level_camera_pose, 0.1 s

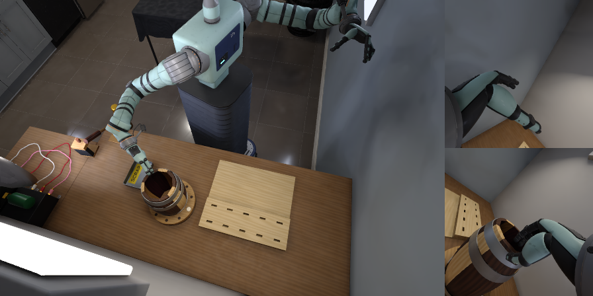R -336 848 372, 23 91 -35, 51 -42 -75, 26, tips 13 20 105, 17 59 105, 3 59 105. L 361 512 598, -59 22 -78, -77 15 62, 81, tips 13 10 103, 18 -89 104, 3 -89 105. Base. Camera 1115, -5 88 48, 100 5 0
R416712343523591465551458425026t500500500i500500500m500500500 L590628399441522422423515562081t500500500i500500500m500500500 B500500500

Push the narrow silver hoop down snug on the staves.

R418710340521593469550463422044t500491500i500509500m500508500
